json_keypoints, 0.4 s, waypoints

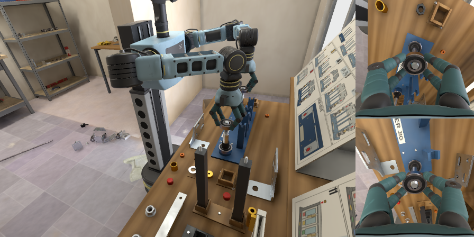R 457 -303 152, 0 -1 -100, 98 -17 0, 31, tips 19 -23 130, 19 23 130, -19 25 130, -19 -26 131. L 456 -4 152, 0 0 -100, 94 34 0, 33, tips 19 24 131, 19 -24 130, -19 -25 130, -19 25 130. Base. Camera 578 -853 543, -42 72 -55, 89 44 -10
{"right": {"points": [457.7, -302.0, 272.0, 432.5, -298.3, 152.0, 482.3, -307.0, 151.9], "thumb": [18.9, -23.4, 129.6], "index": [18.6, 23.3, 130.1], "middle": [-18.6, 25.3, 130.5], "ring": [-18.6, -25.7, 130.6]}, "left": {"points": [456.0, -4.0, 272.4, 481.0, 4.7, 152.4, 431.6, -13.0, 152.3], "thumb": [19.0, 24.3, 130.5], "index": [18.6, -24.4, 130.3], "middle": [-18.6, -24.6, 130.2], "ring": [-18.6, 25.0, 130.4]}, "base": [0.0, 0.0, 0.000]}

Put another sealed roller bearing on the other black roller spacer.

{"right": {"points": [456.9, -302.1, 212.4, 439.3, -299.6, 92.4, 474.3, -305.7, 92.4], "thumb": [18.0, -8.4, 124.7], "index": [19.6, -3.7, 119.1], "middle": [-17.6, -4.7, 117.5], "ring": [-17.6, 4.3, 117.6]}, "left": {"points": [456.1, -3.6, 213.2, 473.7, 2.9, 93.2, 438.8, -9.7, 93.2], "thumb": [18.2, 8.8, 126.1], "index": [21.6, 2.6, 119.3], "middle": [-15.6, 3.1, 118.4], "ring": [-15.6, -2.0, 119.4]}, "base": [0.0, -0.1, 0.000]}
